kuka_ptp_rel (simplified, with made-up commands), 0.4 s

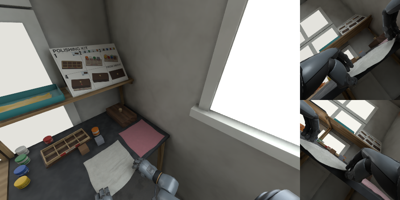R joints -14 23 -33 91 10 20 3, 494 -111 17, 66 39 -64, 56 32 77, 5, tips 17 34 124, 24 55 125, 6 56 125, -13 54 121. L joints 17 29 -88 83 -65 -89 125, 433 65 16, 74 14 -65, -64 -11 -76, 28, tips 17 -15 123, 25 -62 124, 6 -58 125, -13 -57 121. Torso joints 724. Base. Head -25 32. Camera 131 -38 721, 77 -36 -53, -42 -91 0

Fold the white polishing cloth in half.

R: PTP_REL {A1 -0.40, A2 0.19, A3 -0.04, A4 0.04, A5 -0.04, A6 0.40, A7 -0.02}
R: GRIP(0.0)
R: SET_thumb({thumb_x 0.0, thumb_y 6.8, thumb_z 0.3})
R: SET_index({index_x -0.3, index_y -4.5, index_z -0.3})
R: SET_middle({middle_x 0.0, middle_y -6.8, middle_z 0.2})
R: SET_ring({ring_x 1.4, ring_y -4.9, ring_z 0.1})
L: PTP_REL {A1 -0.32, A2 -0.25, A3 -0.16, A4 -0.26, A5 -0.27, A6 -0.22, A7 0.13}
L: GRIP(21.3)
L: SET_index({index_x -0.4, index_y 5.0, index_z 0.1})
L: SET_middle({middle_x 0.0, middle_y 6.2, middle_z 0.2})
L: SET_ring({ring_x 1.1, ring_y 6.8, ring_z 0.2})
